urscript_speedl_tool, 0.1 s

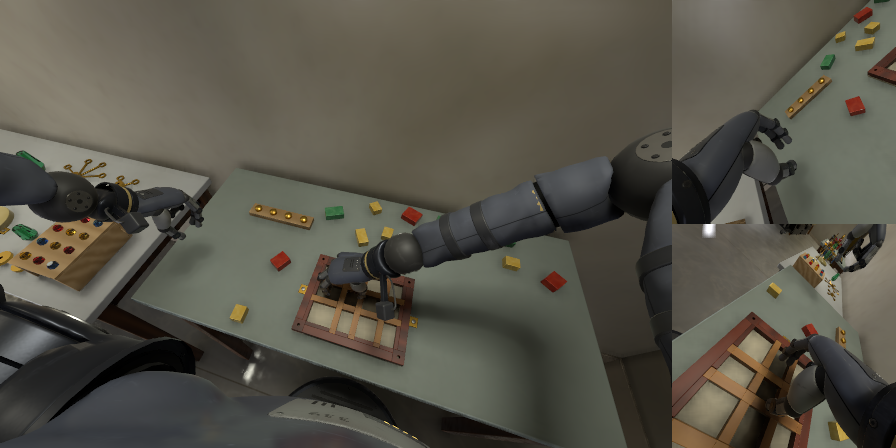R 17 593 246, 0 100 0, -97 0 23, 61, tips 15 6 125, 24 82 126, 6 82 125, -10 41 66, -21 39 60. L -333 470 344, 0 100 0, -44 0 -90, 25, tips 15 -27 125, 24 -67 125, 6 -67 125, -10 -40 66, -21 -39 60. Base. Camera 633, 0 80 60, 100 0 0

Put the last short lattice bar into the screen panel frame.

speedl(in_tool([-0.139, 0.052, -0.091, 0.05, 0.00, 0.72]), a=5) # right
rq_move(88) # right
set_thumb([-0.005, 0.062, 0.003]) # right
set_index([0.000, 0.000, 0.000]) # right
set_middle([0.000, 0.000, 0.000]) # right
set_ring([0.000, 0.000, 0.000]) # right
set_little([0.000, 0.000, 0.000]) # right
speedl(in_tool([0.000, 0.000, 0.000, 0.00, 0.00, 0.00]), a=5) # left
rq_move(189) # left
set_thumb([0.000, 0.000, 0.000]) # left
set_index([0.000, 0.000, 0.000]) # left
set_middle([0.000, 0.000, 0.000]) # left
set_ring([0.000, 0.000, 0.000]) # left
set_little([0.000, 0.000, 0.000]) # left
set_base([0.000, 0.000, 0.00])
